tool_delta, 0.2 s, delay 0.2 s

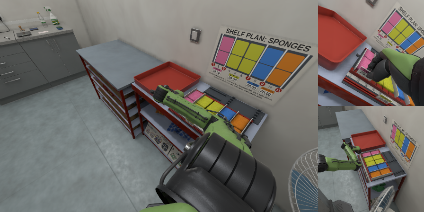R 114 550 562, 20 97 14, 70 -24 67, 0, tips 15 39 124, 24 53 125, 6 52 125, -10 43 55. Base. Head -49 46. Camera 641, 0 72 70, 100 0 0

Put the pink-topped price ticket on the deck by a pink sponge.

R497485522505499502500t500513495i498494497m500493496r500500500 B500500500 E500500
